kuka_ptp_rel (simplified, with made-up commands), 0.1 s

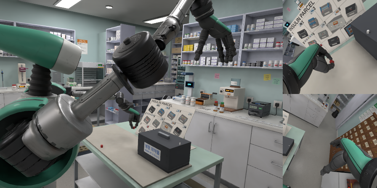R joints 135 16 -81 44 -95 99 -152, 568 -135 556, -1 0 -100, 100 0 -1, 96, tips 15 -12 123, 21 106 124, 4 106 125, -13 107 122, -28 104 102. L joints 100 84 -100 98 68 -54 38, 524 470 124, 0 0 -100, -96 -26 0, 3, tips 15 -33 124, 16 -58 126, 6 -44 65, -10 -41 58, -21 -40 53. Torso joints 284. Base. Camera 96 -665 523, 38 91 -15, 93 -38 4

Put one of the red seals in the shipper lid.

R: PTP_REL {A1 -0.04, A2 0.05, A3 0.00, A4 0.10, A5 0.00, A6 -0.02, A7 0.05}
L: PTP_REL {A1 4.49, A2 -2.61, A3 -3.52, A4 0.94, A5 -0.31, A6 -1.94, A7 3.31}
L: GRIP(0.0)
